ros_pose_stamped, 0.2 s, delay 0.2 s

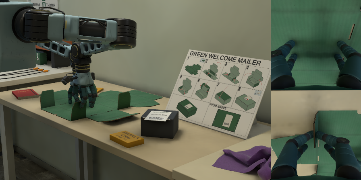R 348 -65 66, 0 0 -100, 1 100 0, 0, tips 19 -8 131, 19 6 126, -19 29 131, -19 -29 131. L 445 105 16, 0 0 -100, 2 100 0, 95, tips 18 56 131, 19 -55 131, -19 -56 131, -19 56 131. Base. Camera -624 -1462 524, 65 72 -23, 74 -67 -1
right_pose: {position: {x: 0.3481, y: -0.0648, z: 0.0656}, orientation: {x: 0.006, y: 1.000, z: 0.000, w: 0.001}}
right_gripper: {position: 0.0000}
right_thumb: {thumb_x: 0.0186, thumb_y: -0.0078, thumb_z: 0.1309}
right_index: {index_x: 0.0186, index_y: 0.0062, index_z: 0.1262}
right_middle: {middle_x: -0.0186, middle_y: 0.0287, middle_z: 0.1312}
right_ring: {ring_x: -0.0186, ring_y: -0.0290, ring_z: 0.1310}
left_pose: {position: {x: 0.4454, y: 0.1054, z: 0.0156}, orientation: {x: 0.009, y: 1.000, z: -0.001, w: 0.000}}
left_gripper: {position: 0.0950}
left_thumb: {thumb_x: 0.0184, thumb_y: 0.0558, thumb_z: 0.1309}
left_index: {index_x: 0.0186, index_y: -0.0555, index_z: 0.1312}
left_middle: {middle_x: -0.0186, middle_y: -0.0558, middle_z: 0.1310}
left_ring: {ring_x: -0.0186, ring_y: 0.0556, ring_z: 0.1309}
base: {forward: 0.0000, left: 0.0000, turn_left: 0.000}

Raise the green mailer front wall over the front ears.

right_pose: {position: {x: 0.3676, y: -0.0611, z: 0.0689}, orientation: {x: 0.006, y: 1.000, z: 0.000, w: 0.001}}
right_thumb: {thumb_x: 0.0186, thumb_y: 0.0040, thumb_z: 0.1258}
right_index: {index_x: 0.0186, index_y: -0.0040, index_z: 0.1204}
right_middle: {middle_x: -0.0186, middle_y: 0.0283, middle_z: 0.1312}
right_ring: {ring_x: -0.0186, ring_y: -0.0287, ring_z: 0.1310}
left_pose: {position: {x: 0.4453, y: 0.1058, z: 0.0081}, orientation: {x: 0.009, y: 1.000, z: 0.002, w: 0.001}}
left_gripper: {position: 0.0960}
left_thumb: {thumb_x: 0.0186, thumb_y: 0.0549, thumb_z: 0.1313}
left_index: {index_x: 0.0186, index_y: -0.0569, index_z: 0.1313}
left_middle: {middle_x: -0.0186, middle_y: -0.0557, middle_z: 0.1310}
left_ring: {ring_x: -0.0186, ring_y: 0.0554, ring_z: 0.1313}
base: {forward: 0.0000, left: -0.0002, turn_left: 0.000}
